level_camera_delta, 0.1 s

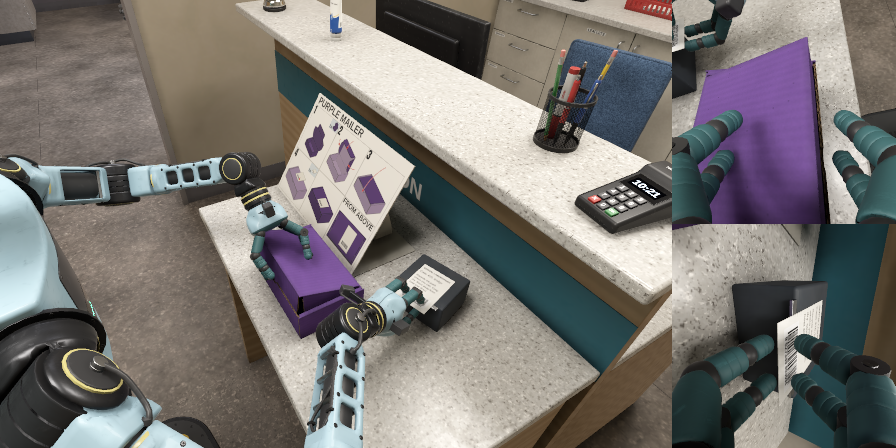R 145 668 541, 61 47 64, 32 -88 35, 15, tips 18 -15 131, 19 16 131, -19 14 131, -19 -14 131. L -99 638 620, 45 70 -56, -86 15 -49, 70, tips 19 46 131, 19 -40 131, -19 -50 130, -19 50 131. Base. Camera 746, 0 65 76, 100 0 0

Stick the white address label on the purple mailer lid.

R500500500500500500491t500505500i500495500m500494500r500506500 L497505499493500513511t500503500i500492500m500492500r500499500 B500500500
